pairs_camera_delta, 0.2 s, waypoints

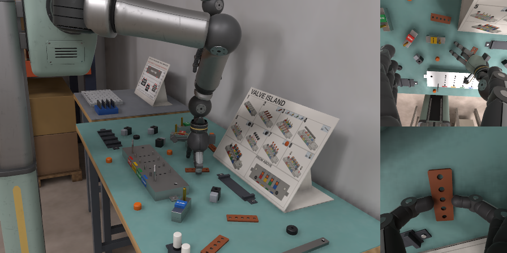R 24 153 1210, -4 95 32, -9 -32 94, 22, tips 0 -22 129, 23 101 130, 0 18 130, -23 101 130. L 70 -204 1277, -4 95 32, 42 31 -85, 126, tips 0 76 145, 23 -74 147, 0 -74 147, -23 -74 147. Base. Camera 534, 4 -95 -32

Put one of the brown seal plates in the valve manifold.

R: position x=+0 y=+1 z=+1 grip=-4 thumb thumb_x=+0 thumb_y=+1 thumb_z=-1 index index_x=+0 index_y=-6 index_z=+5 middle middle_x=+0 middle_y=-4 middle_z=-1 ring ring_x=+0 ring_y=-6 ring_z=+5 | L: position x=+0 y=+0 z=+0 rotation rx=+0.0 ry=+0.0 rz=-0.1 | base forward=+0 left=+0 turn_left=+0.0
